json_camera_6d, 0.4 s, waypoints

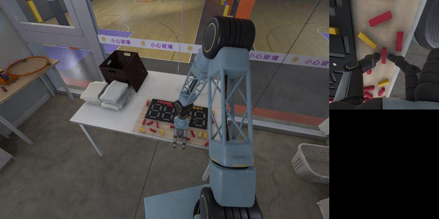R 110 161 1076, 0 68 73, -13 73 -67, 20, tips 0 -22 176, 30 122 159, 0 21 178, -30 122 159. Camera 930, 0 -68 -73
{"arm": {"position": [0.110, 0.161, 1.076], "rotation": [0.991, 0.098, -0.091, -0.133, 0.727, -0.674], "gripper": 0.020, "thumb": [0.000, -0.022, 0.176], "index": [0.030, 0.122, 0.159], "middle": [0.000, 0.021, 0.178], "ring": [-0.030, 0.122, 0.159]}}

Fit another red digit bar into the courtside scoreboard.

{"arm": {"position": [0.110, 0.161, 1.076], "rotation": [0.989, 0.107, -0.101, -0.147, 0.721, -0.677], "gripper": 0.010, "thumb": [0.000, -0.017, 0.176], "index": [0.030, 0.125, 0.156], "middle": [0.000, 0.017, 0.178], "ring": [-0.030, 0.125, 0.156]}}
